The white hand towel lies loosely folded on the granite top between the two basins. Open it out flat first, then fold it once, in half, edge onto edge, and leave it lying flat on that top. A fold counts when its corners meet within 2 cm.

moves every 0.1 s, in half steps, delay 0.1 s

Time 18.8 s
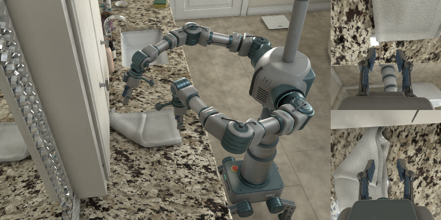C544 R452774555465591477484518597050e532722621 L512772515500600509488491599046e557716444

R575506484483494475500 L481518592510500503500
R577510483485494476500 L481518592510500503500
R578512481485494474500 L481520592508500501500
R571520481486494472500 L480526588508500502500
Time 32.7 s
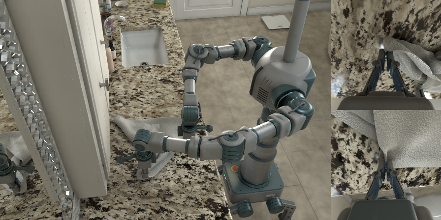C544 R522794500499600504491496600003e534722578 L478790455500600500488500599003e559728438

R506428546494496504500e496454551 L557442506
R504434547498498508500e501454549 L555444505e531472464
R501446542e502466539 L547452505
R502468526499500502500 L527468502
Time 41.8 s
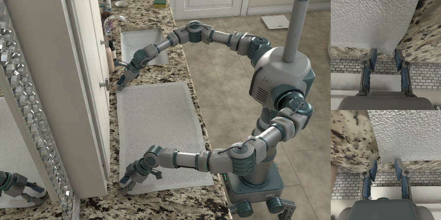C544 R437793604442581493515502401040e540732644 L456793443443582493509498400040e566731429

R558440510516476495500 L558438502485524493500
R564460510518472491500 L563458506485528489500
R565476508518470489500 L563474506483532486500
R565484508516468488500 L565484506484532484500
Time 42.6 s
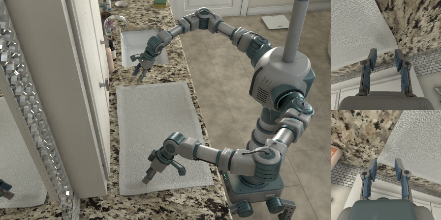C544 R465781608456589493557522420040e553723660 L484780445455589497464479409040e582722416

R572488504517468487500e521490519 L572488511485532482500e525484487
R573490507517468487500 L574492511484532484500
R575494508517466487500 L575494510486532485500
R577500508515466486500 L577500508488534484500
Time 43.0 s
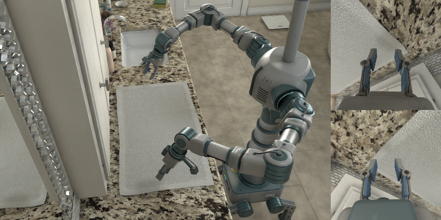C544 R480779609465593495575525439040e559721666 L499779447465594496441475423040e589720412

R577506508513466487500 L577506508492536485500
R579512509511464487500 L577510508494536486500
R581514509509464486500 L579512509494536486500
R579514509509464486500 L579514509492536485500
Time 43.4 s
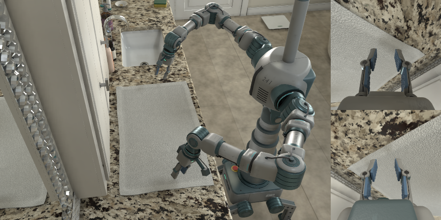C544 R496782611474596495590522463040e566723672 L516781449474597499421479443040e598722407

R579516509509464486500e529504520 L580516507492536485500
R579518509509464486500 L578516506494536486500e531506489
R579516509509464486500 L580516507495536484500e531504489
R579516509509464486500 L579516509494536486500
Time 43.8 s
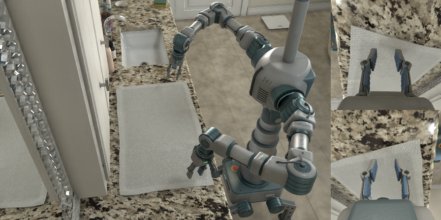C544 R513786613484599496598516490040e574725676 L532785451484599501407485467040e606724404

R579516509509466486500 L579518509494534486500
R573516509508468488500 L571516508494532486500
R545508504505480491500 L545508504497520491500
R518502502 L518502502
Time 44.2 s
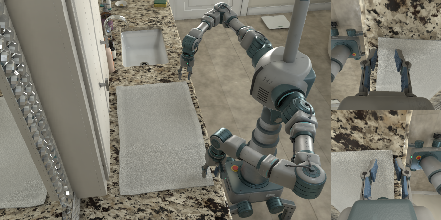C544 R526789615492600499599508511040e579727679 L546788452493600499401492488040e612726402

hold
R500498500
hold
R502496501
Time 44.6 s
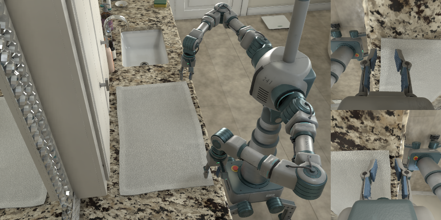C544 R526789615493600499599507512040e579727679 L546788452493600500401493488040e612726402

hold
R500496500 L501498498
hold
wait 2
R501518503 L504522499
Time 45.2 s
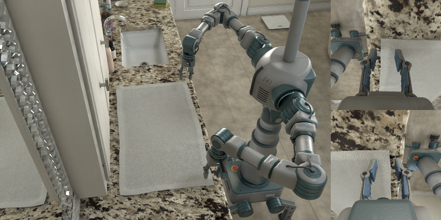C544 R526789615493600499599507512040e578727679 L546788452493600500401493488040e612726402

R501538504500498500500 L505546497
R501542504 L505550497
R501534503 L503538499
R504518501 L502518501
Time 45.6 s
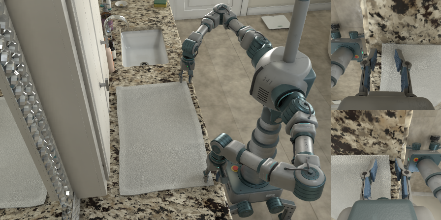C544 R526796615493600499599507512040e578730679 L546797452494600500401494488040e611729402

R504506501
R502506501 L502502501
hold
R502506501500500500460 L502502501498500499460
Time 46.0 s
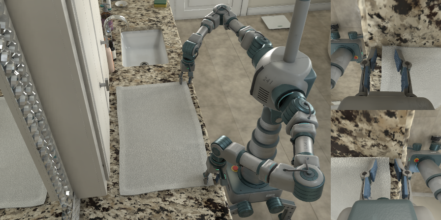C544 R526797616493600499599507512040e578730679 L546798452493600500401493488041e611729402

hold
hold
L500502500
R502506501
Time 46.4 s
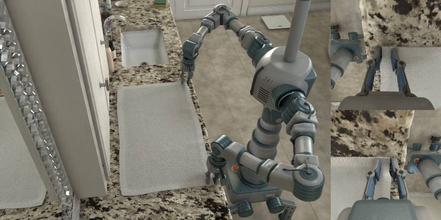C544 R526797616492600499599508513014e578730679 L547798452493600499401493488014e611729402

hold
hold
hold
R500502500 L500498500
R500496500 L501492498
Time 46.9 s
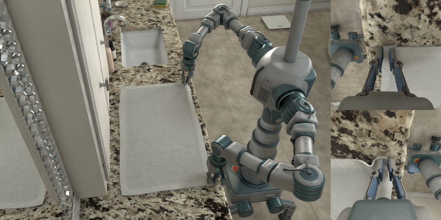C544 R526797616492600499599508512011e578730679 L547798452493600499401493488014e611729402

R502488501 L501482498
R504480501 L502474501
R504482501 L504478501
hold
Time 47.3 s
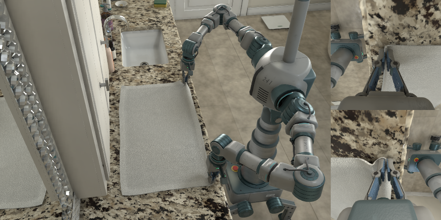C544 R526794615493600499599507512004e578729679 L546795452493600499401493488003e612729402

hold
hold
hold
hold
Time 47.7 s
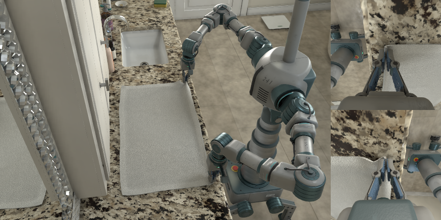C544 R526794615493600499599507512004e578729679 L546794452493600499401493488003e612729402

hold
L502498501
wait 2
R483486501500502500500 L482484496500502500500e486484504
R453468497500504500500 L452462493501504498500
R428452494502504501500 L428442489500504500500
R420442493501504504500e454464468 L420434489499504504500
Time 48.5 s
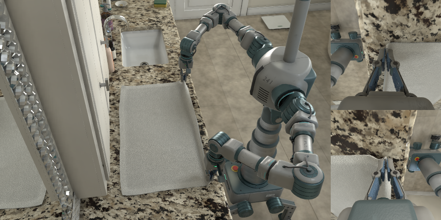C544 R520790615493600499599507511004e572726676 L540790451494600499401494490003e605724404

R423434492499504508500e461464471 L421428489499502508500
R427430491498502512500 L425426490498500512500
R429430492500500513500 L425426490498500512500
R428430494500500513500 L423428490498500512500e458466526
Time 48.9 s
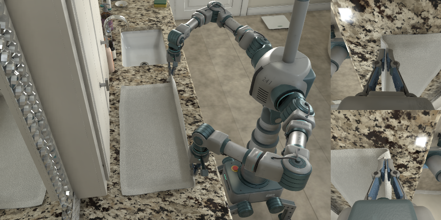C544 R503776613488599498599512509004e565719670 L522775448489599499401489491003e596718409

R423436492500500513500 L419432491498500512500e454464531
R419442491499500515500 L415438491498500514500
R413460491499500515500 L409458489499500516500
R406482491499500516500 L403482488499500516500
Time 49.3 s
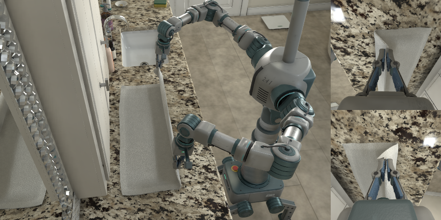C544 R485764611480598498598520509004e557714662 L503761446481598498402481491003e586712415

R404504490500500519500e456502454 L400508484498500518500
R406526491500500519500e458508455 L401528487496500518500
R413542491499500516500 L409546487497500516500
R418556492499500515500 L416560487498500514500
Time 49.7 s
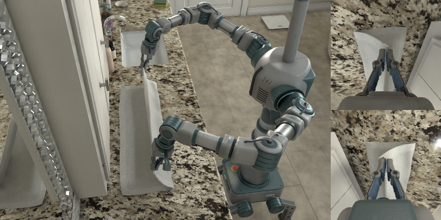C544 R465766608470595497595530509004e548716652 L482765444471596498405471491003e574715423

R427566493500500513500 L426572489498500512500
R437574494501500511500 L434580489499500510500
R449574496 L446580491
R461568498 L460574493498498506500
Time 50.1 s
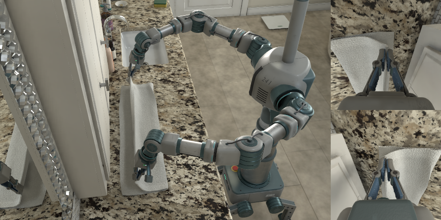C544 R449781606464593497593536508004e540724642 L466780441465594498407465492003e564725431

R473558498 L474562496
R484548499 L482552496
R491530501 L490534497
R499512502
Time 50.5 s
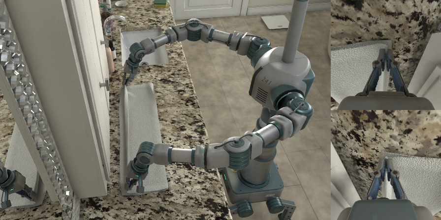C544 R443793605463593497593537508004e537730637 L459793441463593497407463491003e560732436

R504502501499500502500
hold
hold
R514464502500498500500 L515464501500498500500
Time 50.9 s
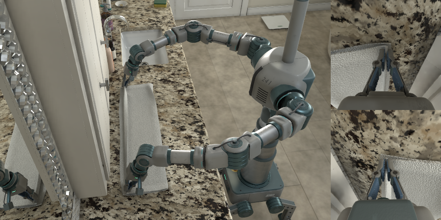C544 R443794605462593496592538508004e537731637 L459794441463593497408463491003e560732436

R528430505500496500500 L528430503500496500500e516458482
R544410508501496498500 L544408506501496498500
R556408508501496496500 L557406506499498496500
R563416508500498494500e527456532 L563414506500498494500
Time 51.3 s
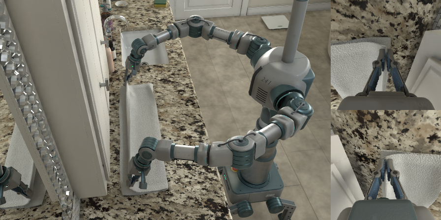C544 R449780606463593496592537511004e542722645 L465780441463593496408463489003e566721429

R568422510501500492500 L569422508501500492500
R579432511501500490500 L579430509503500490500
R587442509501500490500 L587440509501500490500
R593454511501500490500 L594452509501500490500
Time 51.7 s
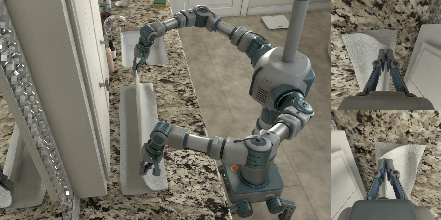C544 R464765608467594496594533511004e551715655 L480765443468595496406468489003e577714421

R597464512502500488500 L597464511501500490500e548482469
R601482514500500487500 L599480511502500488500e550488470
R603498512500500487500 L603496512502500488500e550500470
R601516512502500488500 L601516512502500488500e550510470
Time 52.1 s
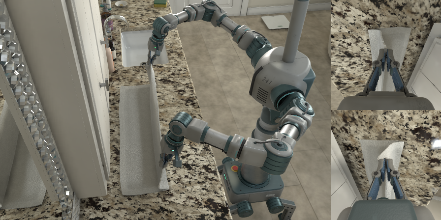C544 R484760610474596496596526511004e561714665 L501759446474597497404474488003e590712413

R595530512501500490500 L596532510501500490500
R591544511501500490500 L592542509501500490500
R591552511501500490500 L591550511501500490500
R589554512501500490500e541522530 L589554510501500490500
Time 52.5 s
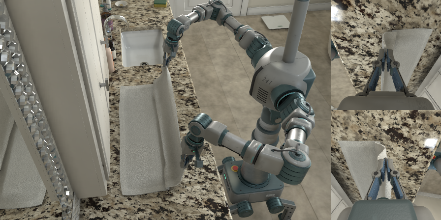C544 R504767613480598498597520512004e571720674 L520767448480598498403480488003e601717407

R587556511501500492500 L587558509501500492500
R583560510500500494500 L584560508500500494500
R579562509 L579562509
R569556508 L568556510499500496500
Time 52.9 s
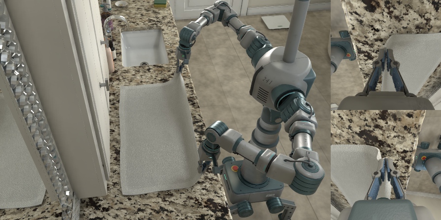C544 R521780615484599498598516512004e580726680 L538779450484599498402484488003e612725403

R559548506501500496500 L559548506
R546538507 L547538505
R536528505 L537530503501500498500
R522516503 L522516503
